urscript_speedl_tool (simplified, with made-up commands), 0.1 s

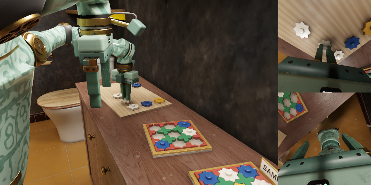R -86 169 457, 0 100 0, -4 0 -100, 110. L -67 372 919, 0 100 0, 82 0 -57, 13. Base. Camera 1169, -1 36 93, 100 3 0

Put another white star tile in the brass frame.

right: speedl(in_tool([0.000, 0.000, 0.000, 0.00, 0.00, 0.00]), a=5)
right: rq_move(0)
left: speedl(in_tool([-0.013, 0.042, -0.087, 0.00, 0.00, 0.00]), a=5)
left: rq_move(254)
set_base([0.000, 0.000, 0.00])
